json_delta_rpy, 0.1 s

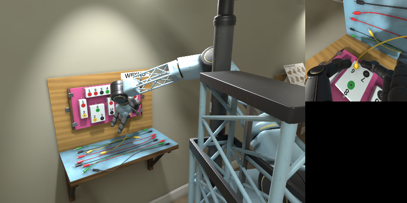R -302 810 912, 24 68 -69, -76 -31 -57, 22, tips 0 -24 158, 30 122 160, 0 22 160, -30 122 159. Base. Camera -377 -357 1342, 17 94 -29, 98 -18 -1

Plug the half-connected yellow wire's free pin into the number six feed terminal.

{"arm": {"position": {"x": 0.8, "y": -12.6, "z": 6.3}, "rotation": {"roll": -0.7, "pitch": 0.7, "yaw": 1.8}, "grip": 0.14, "thumb": {"thumb_x": 0.0, "thumb_y": 1.3, "thumb_z": 0.5}}}
